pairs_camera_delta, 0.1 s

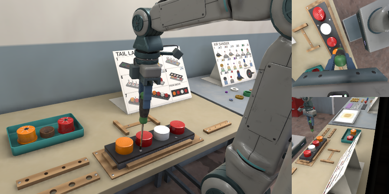R -4 14 661, -6 91 41, 30 40 -86, 31. Base. Camera 1351, 6 -92 -40

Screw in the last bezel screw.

position x=+0 y=-1 z=+2 rotation rx=+1.5 ry=-27.0 rz=-12.1 grip=-10 | base forward=+0 left=+0 turn_left=+0.0
